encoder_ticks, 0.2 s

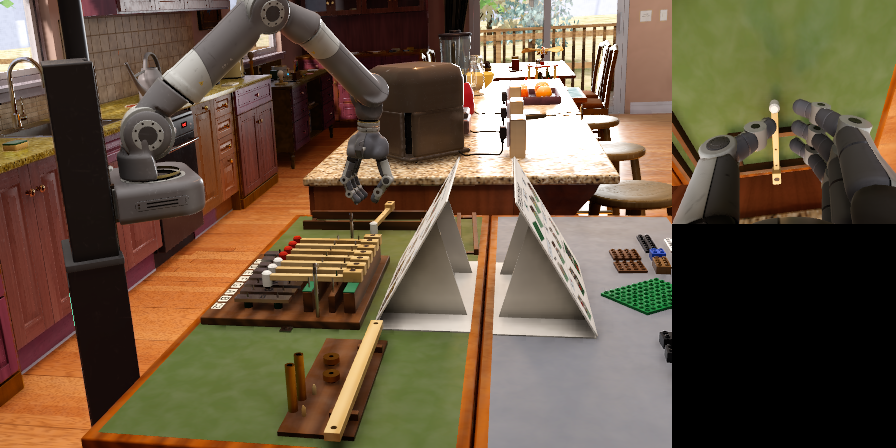R joints 7 43 21 91 -31 60 -135, 640 94 124, -5 4 -100, -74 67 6, 20, tips 0 -23 176, 30 20 178, 0 20 178, -30 20 178. Torso joints 788. Base. Camera -164 -1785 627, 34 90 -27, 93 -37 -6
2130,2540,2291,3088,1690,2728,514,20,0,-23,176,30,20,178,0,20,178,-30,20,178,788,0,0,2048

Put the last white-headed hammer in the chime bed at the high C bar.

2111,2602,2295,3000,1661,2759,460,19,0,-22,176,30,19,178,0,20,178,-30,20,178,788,0,0,2048
